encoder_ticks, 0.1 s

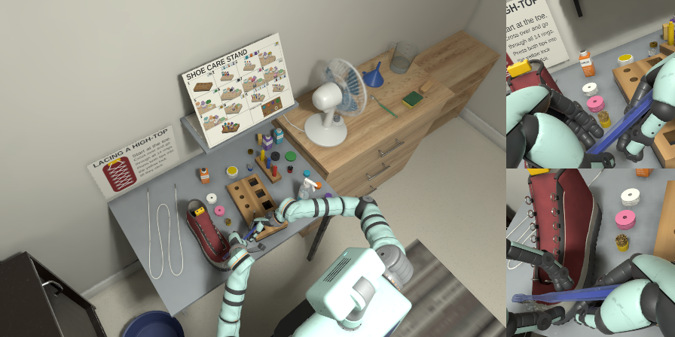R joints 52 47 -48 109 83 -64 114, 479 -22 136, -26 82 -50, 85 -5 -52, 0, tips 12 38 104, 17 45 105, 3 41 105. L joints 36 13 -27 116 47 -104 90, 491 7 142, 6 -46 -89, -100 -3 -5, 15, tips 13 -24 104, 17 -53 105, 4 -51 105. Torso joints 233. Base. Camera 42 364 1505, 42 -36 -83, -62 -78 3
2636,2577,1505,3289,2993,1321,3345,0,12,38,104,17,45,105,3,41,105,2461,2200,1742,3373,2587,870,3068,15,13,-24,104,17,-53,105,4,-51,105,233,0,0,2048

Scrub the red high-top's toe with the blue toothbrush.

2636,2577,1505,3289,2993,1321,3345,0,13,47,101,17,38,102,4,38,104,2461,2200,1742,3373,2587,870,3068,9,13,-26,104,17,-49,105,4,-46,105,233,0,0,2048
